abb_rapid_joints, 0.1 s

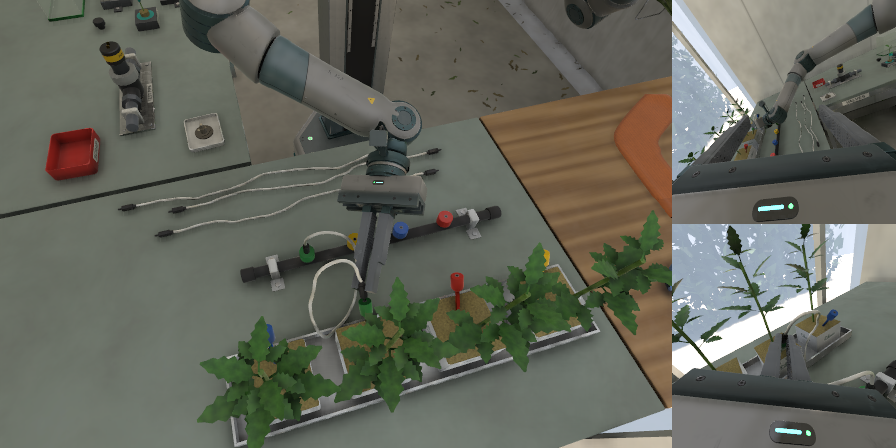R joints 80 37 -103 85 6 -78 -51, 869 -375 140, 82 -51 -27, -57 -73 -36, 10. L joints 45 26 -16 115 -80 74 -43, 563 41 355, 6 -98 -19, -95 0 -31, 128. Torso joints 733. Camera 1051 -489 676, -47 17 -87, 33 94 1
T_ROB_R: MoveAbsJ [79.9,36.5,-102.6,85.0,5.5,-77.8,-51.0], vmax, fine, tool0;
T_ROB_R: g_MoveTo 10.0;
T_ROB_L: MoveAbsJ [45.2,26.1,-15.8,114.5,-79.5,74.2,-43.2], vmax, fine, tool0;
T_ROB_L: g_MoveTo 128.0;
Set_torso [732.5];

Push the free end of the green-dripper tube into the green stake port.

T_ROB_R: MoveAbsJ [79.2,35.8,-102.5,82.9,5.6,-76.3,-50.8], vmax, fine, tool0;
T_ROB_R: g_MoveTo 0.4;
T_ROB_L: MoveAbsJ [45.3,26.1,-15.9,114.2,-79.5,74.3,-43.4], vmax, fine, tool0;
